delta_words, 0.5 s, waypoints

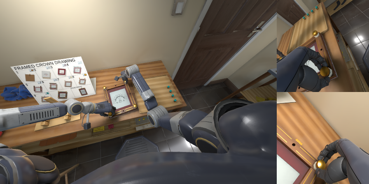R -108 611 501, -1 100 0, -51 -1 86, 17, tips 15 30 124, 24 62 125, 6 63 125, -10 40 60, -21 40 55. L -196 613 212, 0 100 0, -90 0 -43, 22, tips 14 -30 124, 24 -68 126, 6 -67 125, -10 -43 56, -22 -42 51. Base. Head -13 57. Camera 1467, 0 84 54, 100 0 0

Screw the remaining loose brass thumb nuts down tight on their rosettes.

R left 1 up 1 cw 13 close 15t503511497i499494498m500495498r499502496l500502496 L right 1 up 1 near 1 ccw 14 tipright 1 close 1t500500500i500501500m500502500r500500500l501501500 E500500
